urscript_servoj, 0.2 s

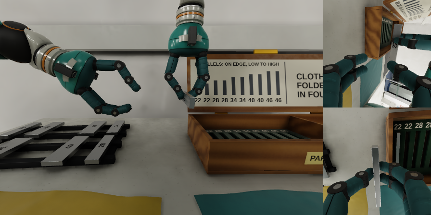R joints 109 44 -69 85 97 -96 155, 522 -59 148, 0 1 -100, 0 -100 -1, 3, tips 0 -11 145, 12 9 147, -12 9 146. L joints 79 73 -62 105 -39 43 -66, 490 73 144, 3 -89 -46, 2 -46 89, 33, tips 0 26 145, 12 -24 147, -12 -24 146. Torso joints 441. Base. Head 0 12. Camera 198 0 183, 98 0 -21, 0 -100 0
servoj([1.8939, 0.7635, -1.2034, 1.4807, 1.6904, -1.6797, 2.7101]) # right
rq_move(248) # right
set_thumb([0.000, -0.011, 0.145]) # right
set_index([0.012, 0.009, 0.147]) # right
set_middle([-0.012, 0.009, 0.146]) # right
servoj([1.3842, 1.2791, -1.0886, 1.8275, -0.6763, 0.7456, -1.1494]) # left
rq_move(188) # left
set_thumb([0.000, 0.026, 0.145]) # left
set_index([0.012, -0.024, 0.147]) # left
set_middle([-0.012, -0.024, 0.146]) # left
set_torso([0.441])
set_base([0.000, 0.000, 0.0000])
set_head([-0.0005, 0.2112])

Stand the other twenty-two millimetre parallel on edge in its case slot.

servoj([1.8600, 0.8046, -1.2076, 1.4982, 1.6815, -1.6660, 2.6758]) # right
rq_move(255) # right
set_thumb([0.000, 0.020, 0.126]) # right
set_index([0.012, -0.017, 0.133]) # right
set_middle([-0.012, -0.016, 0.132]) # right
servoj([1.5308, 1.2975, -1.2147, 1.8387, -0.7876, 0.7801, -1.0026]) # left
rq_move(185) # left
set_index([0.012, -0.025, 0.147]) # left
set_middle([-0.012, -0.025, 0.147]) # left
set_torso([0.442])
set_head([0.0022, 0.2120])
